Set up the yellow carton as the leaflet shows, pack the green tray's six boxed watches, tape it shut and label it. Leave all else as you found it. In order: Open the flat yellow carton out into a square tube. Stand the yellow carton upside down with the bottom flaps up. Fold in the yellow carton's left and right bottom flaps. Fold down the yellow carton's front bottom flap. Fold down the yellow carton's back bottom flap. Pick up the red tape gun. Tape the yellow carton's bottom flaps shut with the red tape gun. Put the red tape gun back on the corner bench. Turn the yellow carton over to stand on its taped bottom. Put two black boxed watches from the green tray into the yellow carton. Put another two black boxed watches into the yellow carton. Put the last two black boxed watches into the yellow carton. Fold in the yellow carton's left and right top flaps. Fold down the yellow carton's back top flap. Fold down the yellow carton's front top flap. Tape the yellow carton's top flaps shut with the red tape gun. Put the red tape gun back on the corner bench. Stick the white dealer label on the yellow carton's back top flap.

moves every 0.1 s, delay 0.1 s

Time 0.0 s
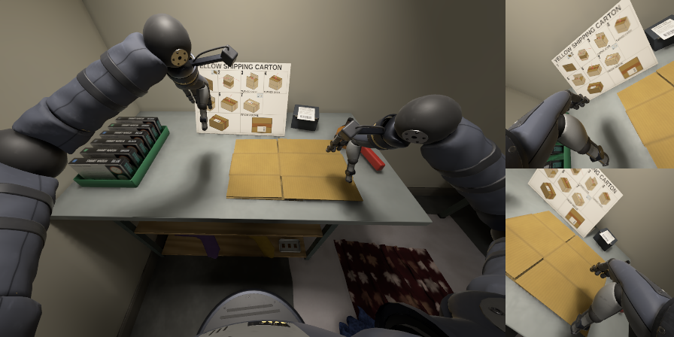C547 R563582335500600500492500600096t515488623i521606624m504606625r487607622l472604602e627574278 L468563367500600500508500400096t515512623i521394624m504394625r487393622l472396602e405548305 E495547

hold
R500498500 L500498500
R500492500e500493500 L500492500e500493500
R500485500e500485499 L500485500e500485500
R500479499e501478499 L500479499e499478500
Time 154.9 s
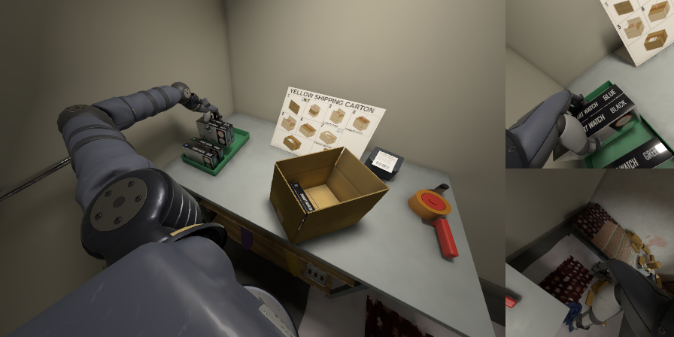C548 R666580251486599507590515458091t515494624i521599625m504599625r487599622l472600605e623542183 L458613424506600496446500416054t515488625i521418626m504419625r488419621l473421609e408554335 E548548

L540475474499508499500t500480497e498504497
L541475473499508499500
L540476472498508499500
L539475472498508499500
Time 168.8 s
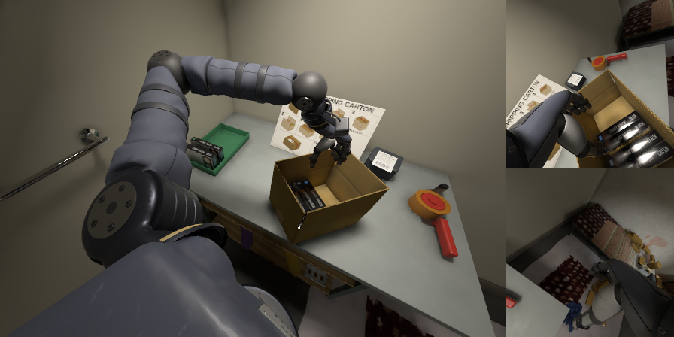C548 R666581251486599507590515458091t515494624i521599625m504599625r487599622l472600605e622542183 L552585337498600492404496473076t515499624i521407625m504408625r488407622l473406607e454535358 E548548

L443502534500485498500t500507500m500493500r500492500
L444506533500488498500i500497500l500498499
L446510532500490499500
L447513531500492500500
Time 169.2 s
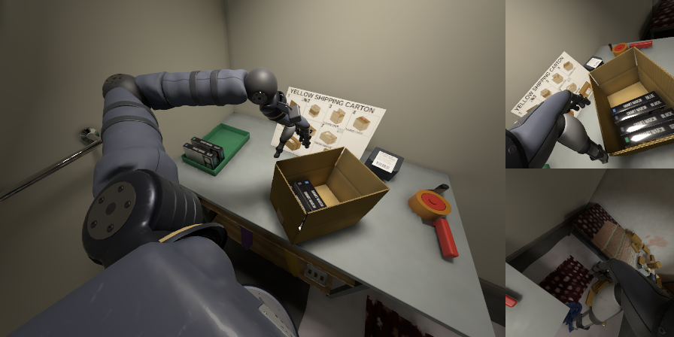C548 R666580251486599507590515458091t515494624i521599625m504599625r487599622l472600605e623542183 L530586352503600492411499454096t515509624i521399626m504398625r488397622l472399604e429544350 E548548

L447515531500493500500
L447517531501494500500
L447519531501495501500e468522466
L448521530500496501500e474521468
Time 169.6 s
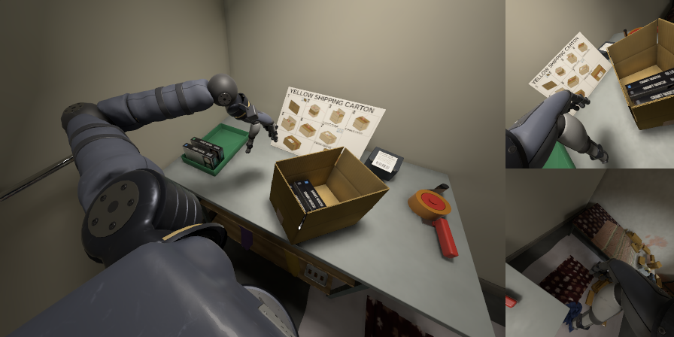C548 R666580251486599507590515458091t515494624i521599625m504599625r487599622l472600605e623542183 L507592365504600493416500445096t515509624i521398625m504397625r488397622l472398604e409554336 E548548

L449521529500495501500e477517469
L448522529500494501500e481513471
L447521529500494501500e485513474
L447521529500493500500
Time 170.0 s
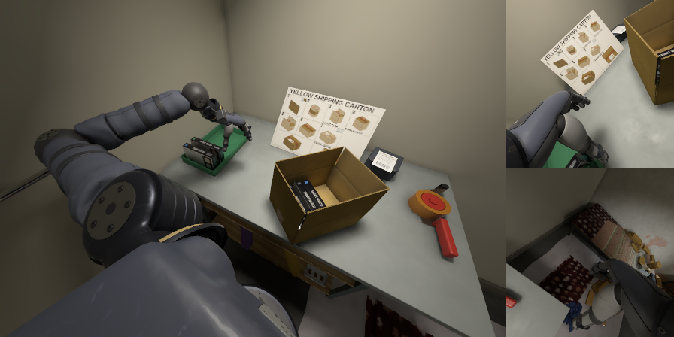C548 R666581251486599507590515458091t515494624i521599625m504599625r487599622l472600605e623542183 L485602378504600493421499439096t515509624i521398625m504397625r488397622l472398604e399562323 E548548

L448522529500491500500
L448521529501489500500
L448519530501488500500e495506488
L447518530501486500500e497508491
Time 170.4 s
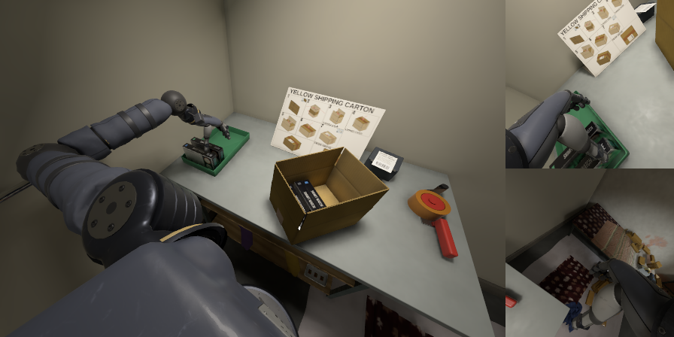C548 R666581251486599507590515458091t515494624i521599625m504599625r487599622l472600605e623542183 L463611391506600494430500429096t515509624i521398625m504397625r488397622l472398604e395565315 E548548

L447516530501484500500e498505494
L462511521501487500500e499503496
L484504509
hold
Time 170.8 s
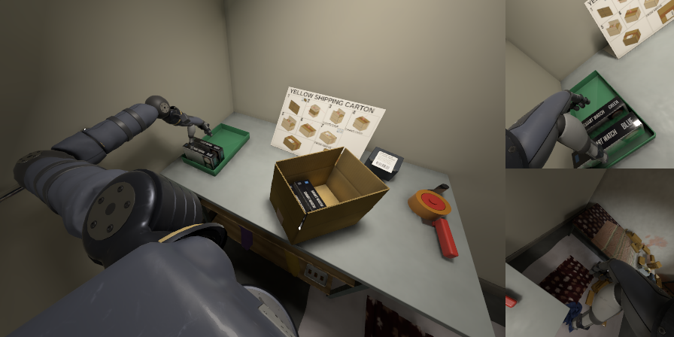C548 R666580251486599507590515458091t515494624i521599625m504599625r487599622l472600605e623542183 L445617401507600496445501417096t515509624i521398625m504397625r488397622l472398604e394567312 E548548

hold
hold
L500500500
L499504500t500501500i500499500m500498500r500499500l500499499
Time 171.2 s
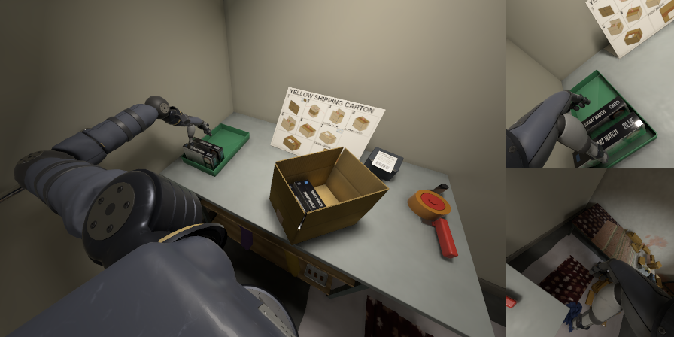C548 R666581251486599507590515458091t515494624i521599625m504599625r487599622l472600605e623542183 L445616401507600496445501417096t515509624i521398625m504397625r488397622l472398604e394567312 E548548

L499514500500500501500
L499522501i500499500m500499500r500499500
L499521501
L499516500
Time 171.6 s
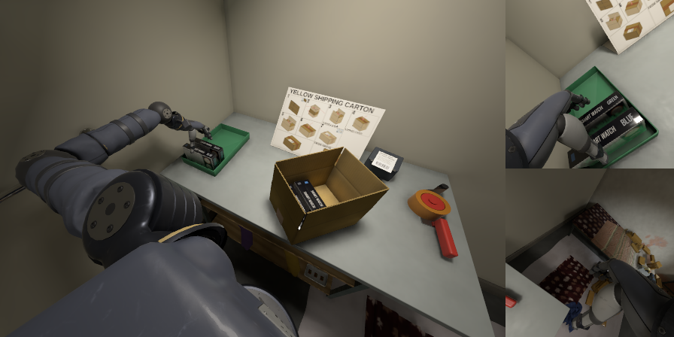C548 R666581251486599507590515458091t515494624i521599625m504599625r487599622l472600605e623542183 L444623402506600496445500417096t515510624i521397625m504396625r487396622l473401605e394567312 E548548

L500514500
L500512500t500493500i500506500m500505500r500504500l499502501
L500508500
L500504500t500494500i500505500m500505500r500504500l499503502
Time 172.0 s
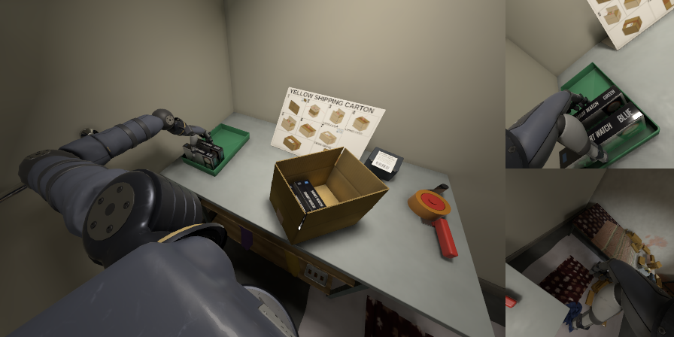C548 R666581251486599507590515458091t515494624i521599625m504599625r487599622l472600605e623542183 L444629402506600496445500417091t515506624i521400626m504398625r488398622l473403606e394568313 E548548

L500503500t500496500i500504500m500505500r500504500
L500504500t500495500i500506500m500505500r500504500l500502501e501505500
L500505499m500505500r500504500e501504501
L500504500t500494500i500505500m500505500r500504500l500503501e500502499
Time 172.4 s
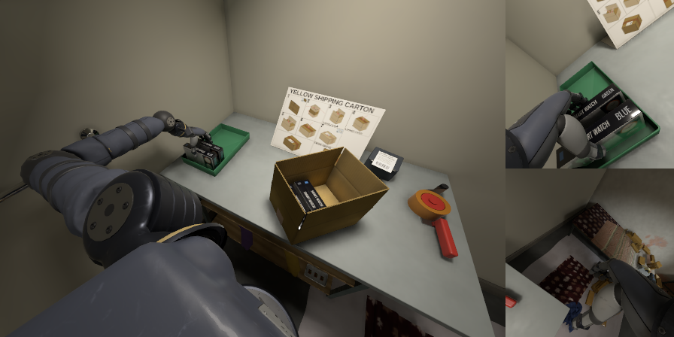C548 R666581251486599507590515458091t515494624i521599625m504599625r487599622l472600605e623542183 L444630402506600496445500417079t515500624i521407625m504405625r488403622l472405607e395568313 E548548

L500503500i500499500m500505500r500504500l500503501
L500502500i500502500m500500501r500508500l500504501
Lt500492500i500504500m500500501r500507500l500503501
L500501500t500499500i500503500m500502500r500503500l500501500
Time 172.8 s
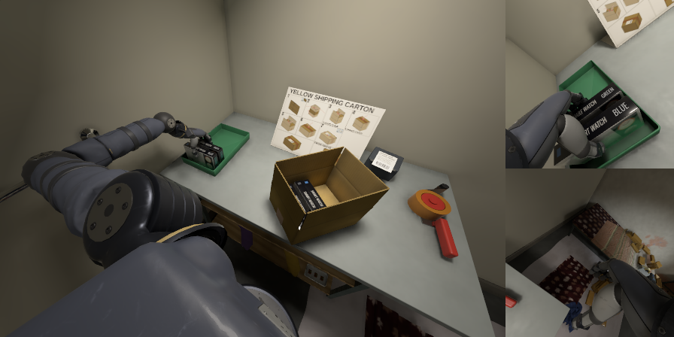C548 R666580251486599507590515458091t515494624i521599625m504599625r487599622l472600605e623542183 L444631402506600496445500417073t515496624i521409625m504408626r488410622l473410609e395569313 E548548

Lt500499500i500506500m500504499r500504500l500507500
Li500506500m500505499r500505500l500506500
Lm500505500l500506500
Li500506500m500505500r500505500l500506500
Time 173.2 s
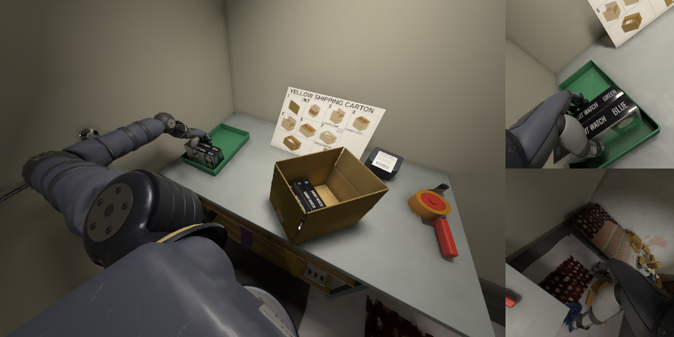C548 R666581251486599507590515458091t515494624i521599625m504599625r487599622l472600605e623542183 L444632402506600496445500417065t515494624i521415625m504412625r488415622l473417609e395569313 E548548

Li500505500m500505500r500505500l500506500
Li500501500m500505500r500505500l500506500
Li500499500m500505500r500505500l500506500
Lm500505500r500505500l500506500
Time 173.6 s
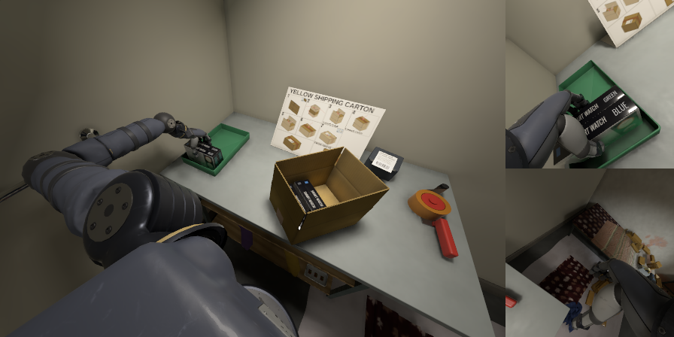C548 R666581251486599507590515458091t515494624i521599625m504599625r487599622l472600605e623542183 L444632402506600496445500417061t515495624i521418625m504419625r488421622l473423609e395569313 E548548

Lm500505500r500505500l500501500
Lm500505500r500505500
Lm500505500r500501500
Lt500493500i500502500m499500500l500498500
Lt500486500i500506500m500501499
